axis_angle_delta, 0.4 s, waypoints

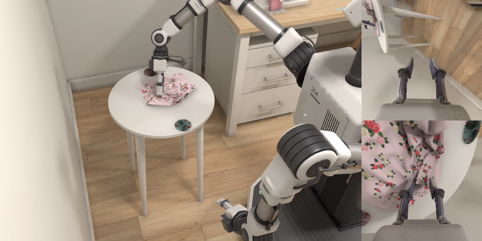R 532 -509 654, 15 40 -90, 33 84 43, 36. L 483 91 621, 7 -78 -62, -14 61 -78, 40. Camera 813 688 1662, -21 -69 -70, -96 29 0

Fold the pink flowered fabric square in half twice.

right position: 0.0 -0.1 -0.8; rotation: -0.54 0.83 0.14 0.2; gripper: 1.8
left position: 0.0 0.0 0.0
